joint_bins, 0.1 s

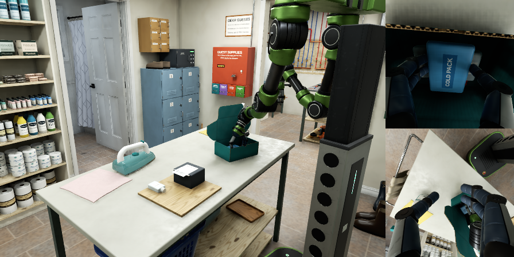R joints 10 1 131 -16 -95 -162, 461 -321 325, 0 0 -100, -82 57 0, 40, tips 0 -29 146, 12 28 146, -12 28 146. L joints -35 27 47 -34 -95 -58, 516 -13 51, -1 0 -100, 12 99 0, 75, tips 0 45 145, 12 -47 147, -12 -47 147. Torso joints 841. Base. Camera -554 1192 671, 75 -59 -29, -61 -79 0

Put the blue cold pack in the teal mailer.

128 128 128 128 128 128 82 128 128 128 128 128 128 128 128 128 128 128 128 128 128 128 122 128 128 128 128 128 128 128 128 128 128 128 128 128
